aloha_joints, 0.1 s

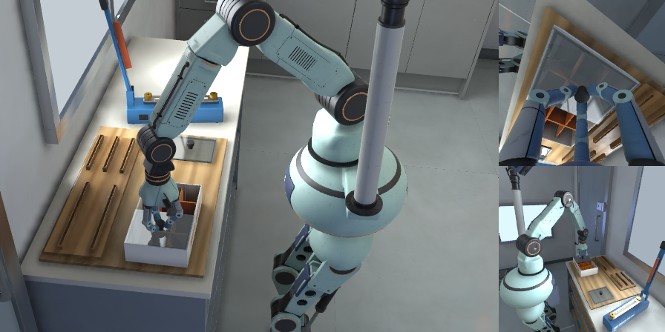R joints -27 39 107 -3 30 30, 424 226 101, -1 0 -100, 100 0 -1, 17, tips 0 -16 146, 15 9 146, -14 8 146. Torso joints 318. Base. Camera 200 1283 1184, 1 -77 -64, -100 -7 7
[-0.477, 0.686, 1.868, -0.056, 0.527, 0.521, 0.12, 0.000, -0.016, 0.146, 0.015, 0.009, 0.146, -0.014, 0.008, 0.146, 0.318, 0.000, 0.000, 0.000]

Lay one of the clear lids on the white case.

[-0.477, 0.692, 1.865, -0.056, 0.523, 0.522, 0.02, 0.000, -0.011, 0.143, 0.008, 0.005, 0.142, -0.006, 0.004, 0.142, 0.318, 0.000, 0.000, 0.000]
